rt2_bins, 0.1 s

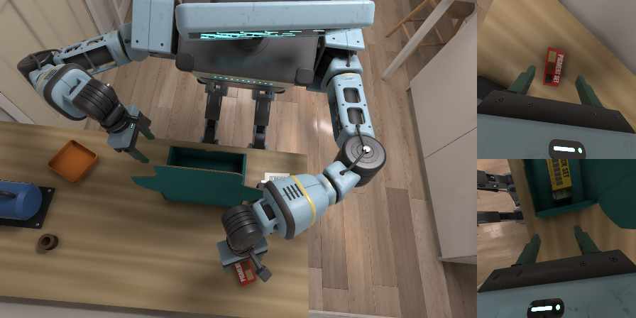R 370 -246 135, 7 36 -93, 100 1 8, 66. L 641 54 87, 26 12 -96, 42 -91 0, 79. Base. Camera 701 -12 888, -40 3 -92, -10 99 8

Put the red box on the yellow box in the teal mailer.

0 128 128 128 128 128 128 102 130 130 118 128 128 131 72 128 128 128
